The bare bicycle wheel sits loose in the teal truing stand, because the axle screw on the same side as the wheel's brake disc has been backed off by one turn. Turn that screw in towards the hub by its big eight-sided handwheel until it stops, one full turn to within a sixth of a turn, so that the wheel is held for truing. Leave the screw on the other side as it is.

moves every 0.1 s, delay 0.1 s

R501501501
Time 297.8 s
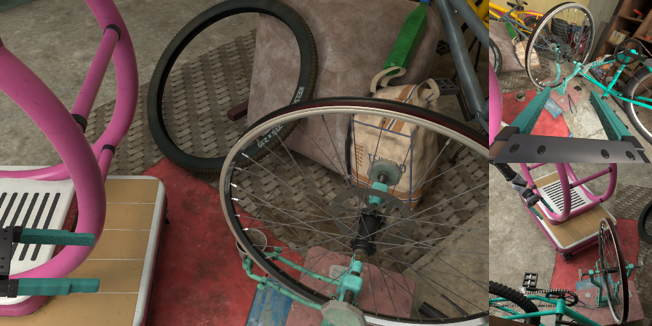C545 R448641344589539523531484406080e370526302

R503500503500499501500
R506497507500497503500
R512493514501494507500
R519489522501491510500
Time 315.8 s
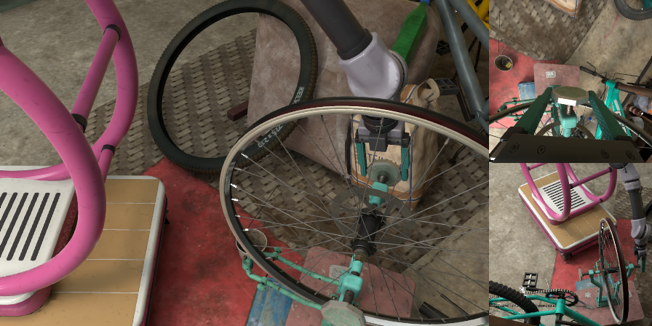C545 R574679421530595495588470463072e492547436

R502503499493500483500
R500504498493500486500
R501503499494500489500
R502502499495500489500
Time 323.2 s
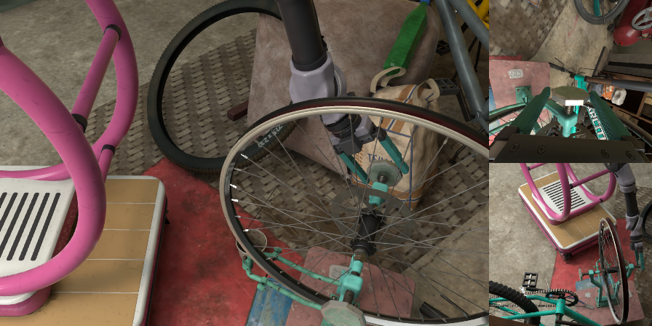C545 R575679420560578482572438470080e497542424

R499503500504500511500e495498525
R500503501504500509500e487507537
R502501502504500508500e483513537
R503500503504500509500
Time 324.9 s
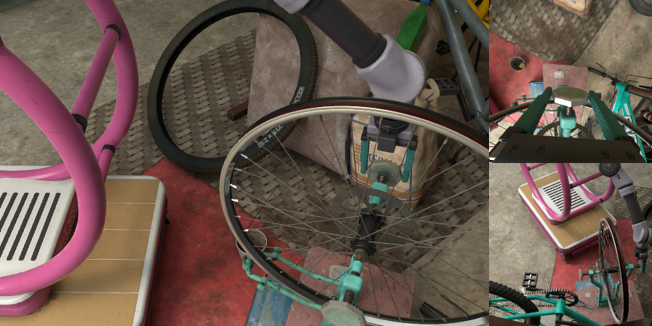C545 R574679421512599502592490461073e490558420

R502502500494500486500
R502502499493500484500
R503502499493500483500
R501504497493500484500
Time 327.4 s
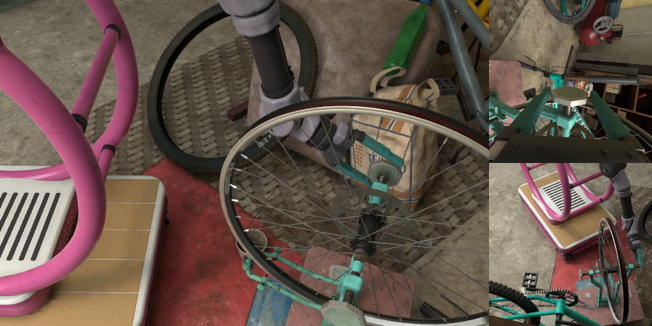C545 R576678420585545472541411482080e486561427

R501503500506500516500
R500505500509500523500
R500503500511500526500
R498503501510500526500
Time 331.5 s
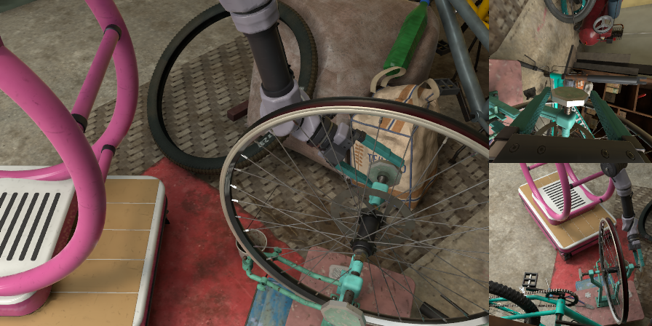C545 R576678420585544471540410483080e486561429

hold
hold
R500503500502500505500
R500503500504500510500
R501503501507500517500
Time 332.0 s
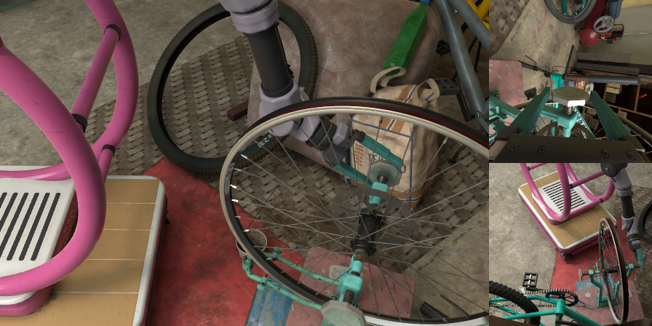C545 R576678420583548473544412481080e489557429

R500504501509500523500
R500503500510500526500
R498504500511500526500
R499503501508500520500
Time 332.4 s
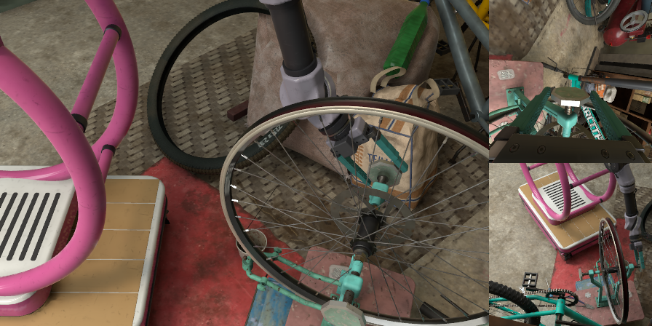C545 R575679420566572479566430472080e496545426

R499503501505500514500
R499503501504500510500
R498504498504500509500
R500502501504500508500
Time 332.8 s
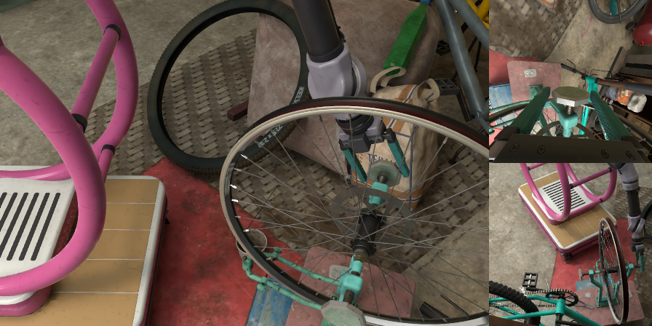C545 R575679420549586487580450467080e497540428

R503499505504500508500
R503500503505500511500
R501502501507500518500
R499503500508500521478
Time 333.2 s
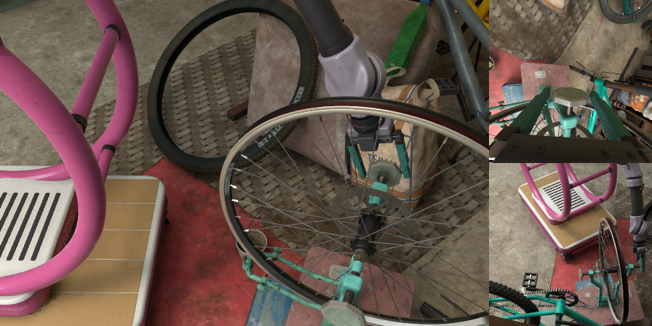C545 R575679421533594495587467463080e491549436

R498503500506500517500
R498502500504500511500
R499502501502500505500
hold
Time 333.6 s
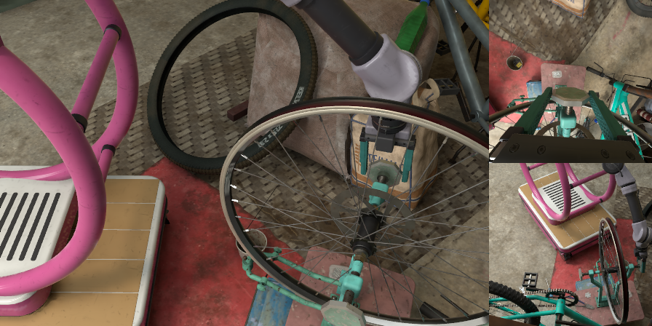C545 R574679421513599502592489462070e490557421

hold
hold
hold
R501504500499500496500
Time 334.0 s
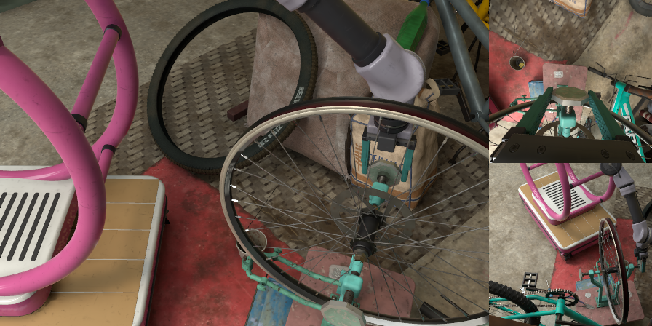C545 R574679421512599502592489462069e490557421

R502504500497500490500
R502504500494501486500
R502503500493501484500
R503503500493500483500
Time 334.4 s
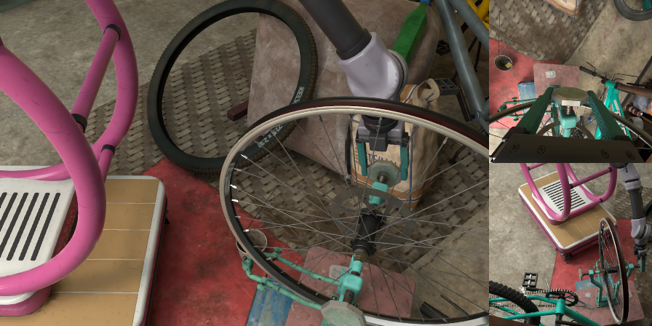C545 R574679421527596496589473463068e491550433

R501504497493500484500e509480502
R494509492493501489500e517481474
R497505496495501492500e521483452
R500503498496500492500e513492461
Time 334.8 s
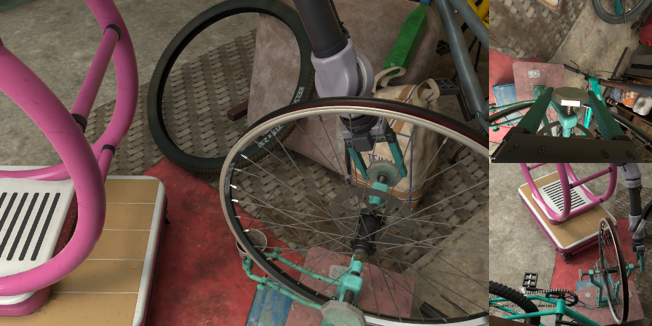C545 R575679421547587487581452466068e495542434

R501502499497500492500
R501502500496500490500
R502502500494500486500
R502502499493500484500
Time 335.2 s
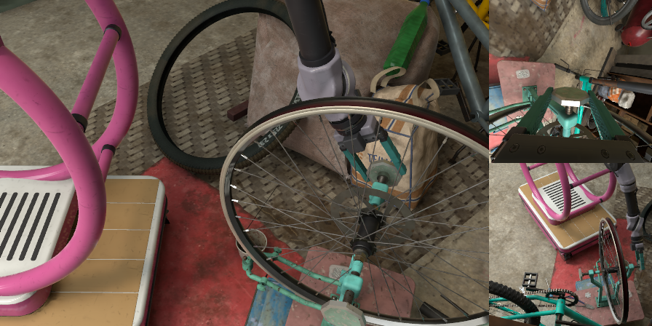C545 R575679421562576482571435471068e497543423

R502501499493500484500
R502501499493500484500
R502501499493500483514
R502501499493500485500
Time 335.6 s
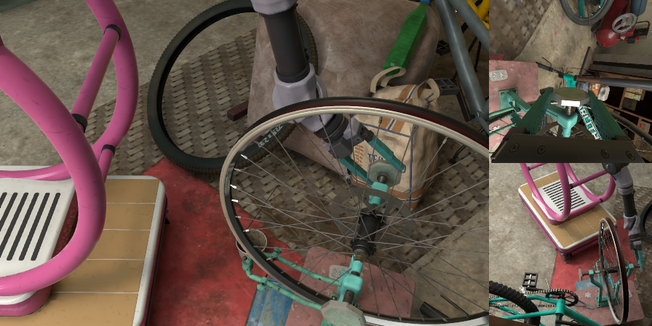C545 R575678421577559475555420477068e493550425

R502501499494500487500
R502501499496500492500
hold
hold
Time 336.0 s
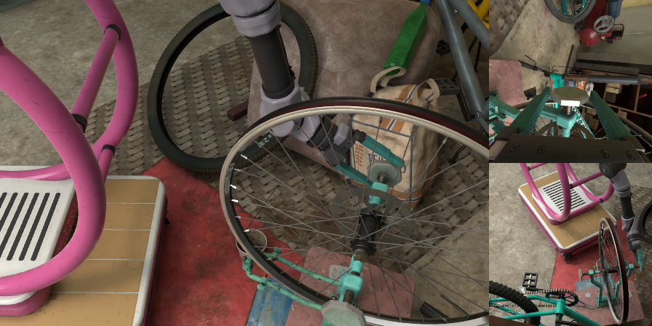C545 R576678420585544472541410483080e487561426

R499502501500500500500
R500502501
hold
hold
R500502500502500504500
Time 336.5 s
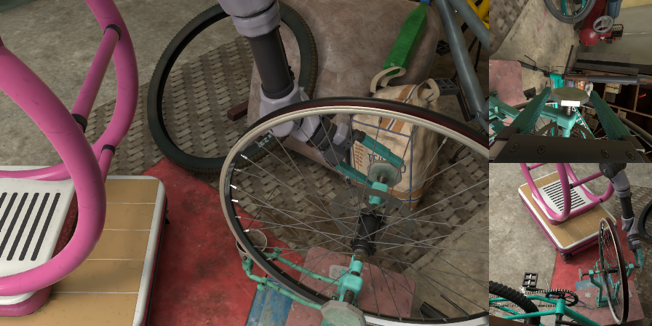C545 R576678420585544472541410483080e486561426

R500503500504500510500
R501503501507500518500
R500504501510500524500
R499503500511500527500
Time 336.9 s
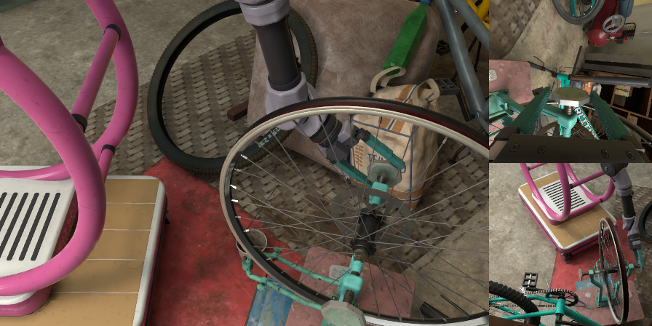C545 R575679420578557475553418478080e492553425

R498504500511500528500e515468498
R499503501508500521500
R497504501505500514500e499493521
R497504499504500510500e490503536
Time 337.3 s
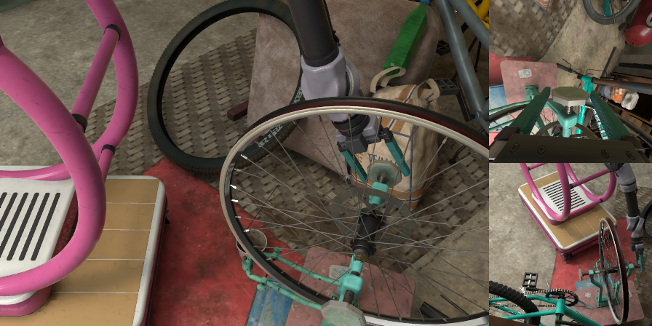C545 R575679420553584485577445468080e498540424

R501502500505500508500e481514546
R503499503504500508500e477520541
R504498506504500508478
R502500503503500509500
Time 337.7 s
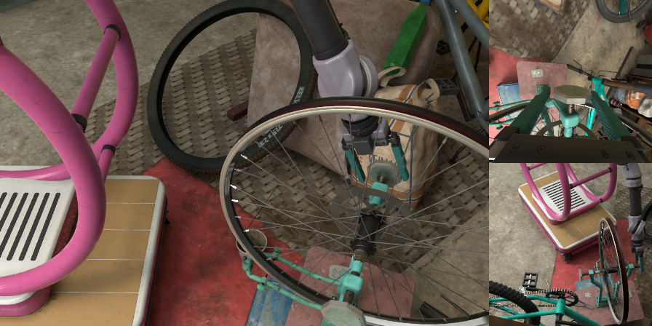C545 R574680420541591491584458465080e491546440

R500503499503500510500
R500503499503500508500
hold
R500503500
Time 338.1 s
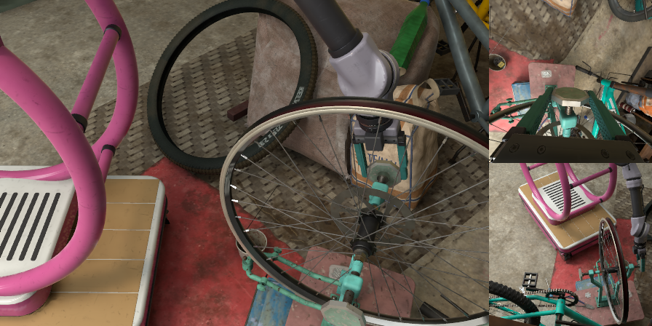C545 R574679421529596495588471463069e490550438

R500503500
hold
hold
R501503500499500497500
R501503499498500494500
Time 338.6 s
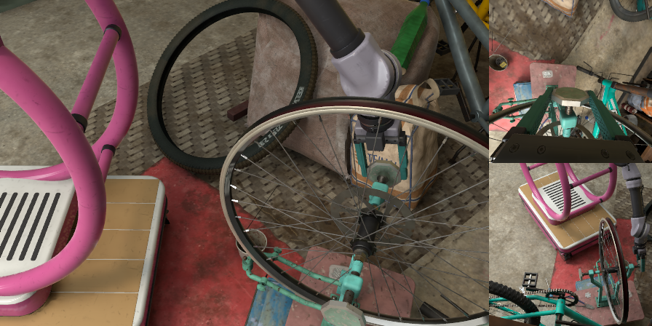C545 R574679421529596496588471463069e490550438

R501503500497500493500
R501503499497501493500
R502502500497501493500
R501503499497501493500e503492502
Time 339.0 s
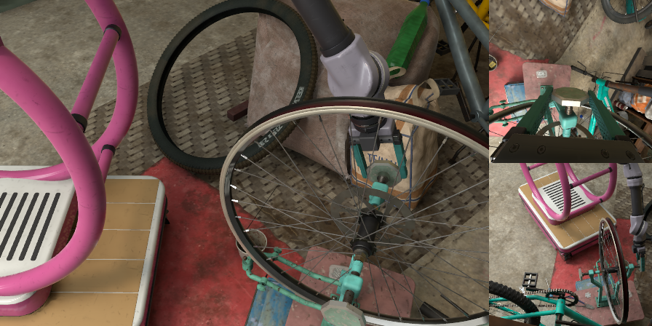C545 R575679421538592492585462464069e490547441

R499504499496501493500e496500510
R501502500500500500514e501499500
Re501501496
R503503500
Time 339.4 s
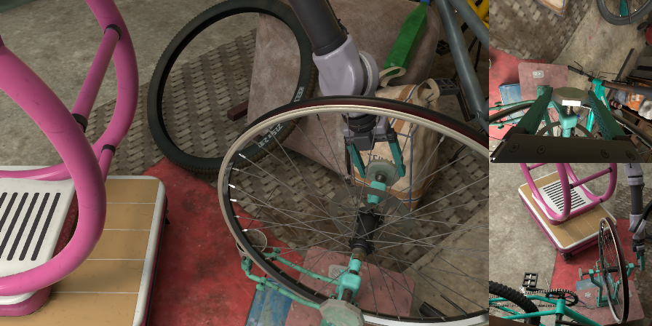C545 R574679421538592493585462465068e490546441

hold
hold
hold
hold
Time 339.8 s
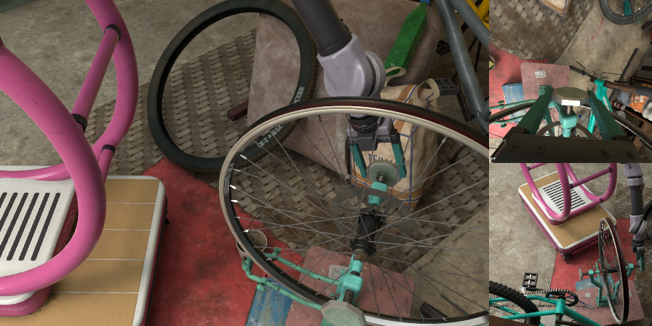C545 R574679421539592492585461465074e490546441

R503502500498500496478
R502501500498500495500e508489493
R502501500498501497500e507490494
R501501501499501499514e503495498
